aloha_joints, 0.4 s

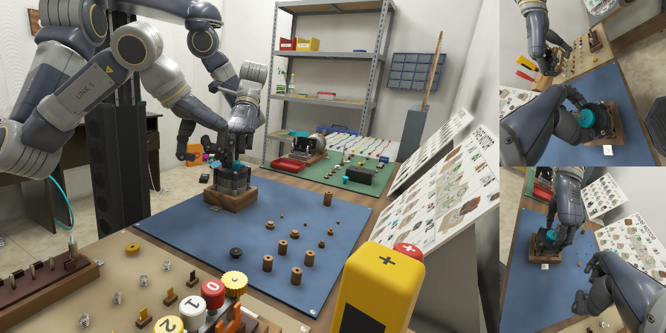R joints 61 36 -62 117 59 -94 -24, 407 -163 153, 0 0 -100, 58 81 0, 23, tips 16 21 106, 17 74 108, 6 44 74, -10 40 66, -21 39 60. L joints 34 35 -72 113 49 -83 -14, 368 -10 117, 0 0 -100, -32 95 0, 51, tips 15 -14 124, 24 -80 125, 6 -79 126, -10 -40 66, -22 -40 59. Torso joints 620. Base. Camera 764 -585 332, -49 82 -32, 85 53 6
[0.588, 0.618, -1.249, 1.967, 0.847, -1.450, -0.248, 0.53, 0.015, -0.014, 0.124, 0.024, -0.080, 0.125, 0.006, -0.079, 0.126, -0.010, -0.040, 0.066, -0.022, -0.040, 0.059, 1.068, 0.630, -1.083, 2.033, 1.034, -1.644, -0.422, 0.24, 0.016, 0.021, 0.106, 0.017, 0.074, 0.108, 0.006, 0.044, 0.074, -0.010, 0.040, 0.066, -0.021, 0.039, 0.060, 0.620, 0.000, 0.000, 0.000]

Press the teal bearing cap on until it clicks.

[0.578, 0.649, -1.234, 1.933, 0.927, -1.455, -0.338, 0.38, 0.015, -0.020, 0.124, 0.023, -0.074, 0.125, 0.006, -0.074, 0.125, -0.010, -0.040, 0.065, -0.021, -0.040, 0.059, 1.068, 0.630, -1.083, 2.033, 1.034, -1.644, -0.422, 0.24, 0.016, 0.021, 0.106, 0.016, 0.074, 0.107, 0.006, 0.044, 0.074, -0.010, 0.040, 0.065, -0.021, 0.039, 0.059, 0.620, 0.000, 0.000, 0.000]
